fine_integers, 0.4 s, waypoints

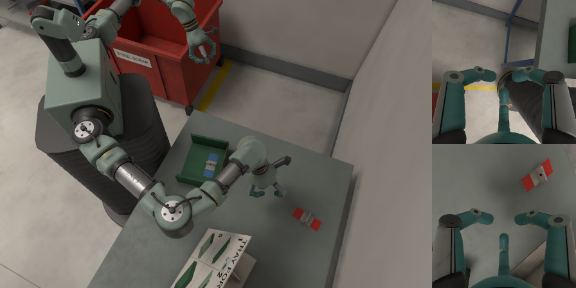R 563 -435 926, 28 -23 -93, -40 -91 11, 40, tips 0 -28 133, 24 14 132, -24 14 133. L 476 177 977, 27 -42 -87, -2 -90 43, 30, tips 0 23 133, 20 -11 133, -20 -12 133. Base. Camera 337 -739 1867, 8 49 -87, 97 -23 -4
56346,-43510,92632,28691,-5762,4826,3957,0,-2813,13292,2380,1427,13221,-2374,1383,13269,47602,17661,97683,26731,577,3732,3044,0,2343,13269,1991,-1144,13304,-2000,-1191,13281,0,0,0

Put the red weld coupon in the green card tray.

67796,-54707,89623,28057,-4674,5483,3947,0,-2835,13310,2354,1409,13215,-2400,1390,13282,47601,17674,97685,26723,578,3726,3050,0,2400,13262,1986,-1179,13304,-1980,-1171,13267,-1,1,3
